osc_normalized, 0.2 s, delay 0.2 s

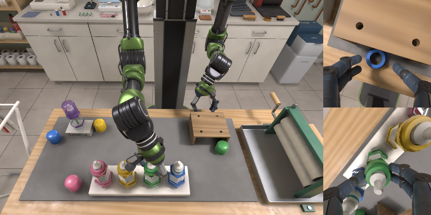R 736 -106 143, 0 0 -100, -69 -73 0, 43, tips 0 -30 144, 12 30 146, -12 31 146. L 410 139 61, 32 13 -94, 21 -98 -6, 59, tips 0 39 145, 12 -37 146, -12 -37 147. Base. Camera 988 -83 734, -66 1 -75, 0 100 2

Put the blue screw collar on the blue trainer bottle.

[0.000, 0.000, 0.000, 0.000, 0.000, 0.000, 0.56, 0.000, -0.100, 0.038, 0.000, 0.083, 0.026, 0.000, 0.085, 0.026, 0.025, 0.013, -0.097, 0.000, 0.000, 0.000, 0.07, 0.000, 0.000, 0.000, 0.000, 0.000, 0.000, 0.000, 0.000, 0.000, 0.000, 0.000, 0.000]
